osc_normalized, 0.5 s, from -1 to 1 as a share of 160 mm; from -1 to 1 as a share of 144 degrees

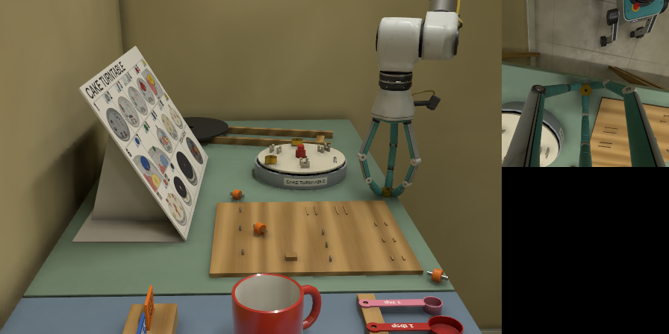R 349 -409 15, 0 1 -100, 66 75 0, 20, tips 0 -16 199, 15 8 199, -14 8 200. Base. Camera 1000 473 459, -35 -87 -35, -92 38 -1

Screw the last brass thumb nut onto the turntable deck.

[0.021, -0.044, 0.252, 0.000, 0.000, 0.000, 0.94, 0.000, 0.006, -0.007, -0.013, -0.006, -0.006, 0.012, -0.006, -0.006, 0.000, 0.000, 0.000]
